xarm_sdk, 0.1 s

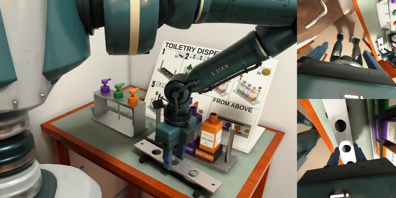R 179 -337 805, 1 1 -100, 62 -78 0, 44. L 279 73 1136, 0 0 -100, 0 -100 0, 110. Base. Camera -393 -184 1257, 90 -13 -42, -13 -99 1
right.set_servo_cartesian([178.9, -336.7, 804.9, -179.9, -0.7, 38.5])
right.set_gripper_position(337)
left.set_servo_cartesian([279.3, 73.1, 1136.4, 180.0, 0.0, 0.0])
left.set_gripper_position(850)
base.move(0.0, 0.0, 0.0)

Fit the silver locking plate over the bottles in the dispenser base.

right.set_servo_cartesian([195.1, -346.8, 844.7, -179.9, -0.6, 39.5])
right.set_gripper_position(291)
left.set_servo_cartesian([279.0, 73.5, 1136.5, 180.0, 0.0, 0.0])
